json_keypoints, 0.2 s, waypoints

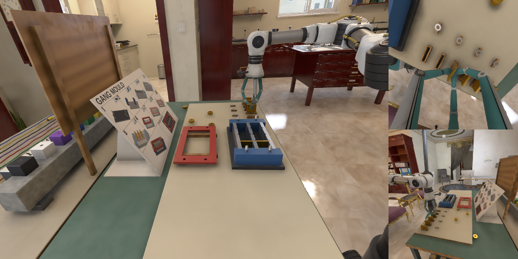R 243 -619 53, 0 0 -100, -20 -98 0, 1, tips 0 -10 199, 5 4 198, -3 4 199. Base. Camera 605 230 417, -8 -88 -47, -99 12 -6
{"arm": {"points": [242.4, -619.2, 173.1, 245.0, -608.5, 53.2, 240.7, -629.2, 53.1], "thumb": [0.0, -9.8, 199.0], "index": [4.7, 3.9, 198.2], "middle": [-3.4, 3.9, 198.7]}, "base": [0.0, 0.0, 0.000]}

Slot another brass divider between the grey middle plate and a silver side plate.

{"arm": {"points": [248.5, -606.4, 216.5, 252.6, -589.8, 96.5, 245.5, -622.3, 96.4], "thumb": [0.0, 6.8, 192.7], "index": [-13.4, -7.4, 189.0], "middle": [14.9, -8.7, 189.2]}}
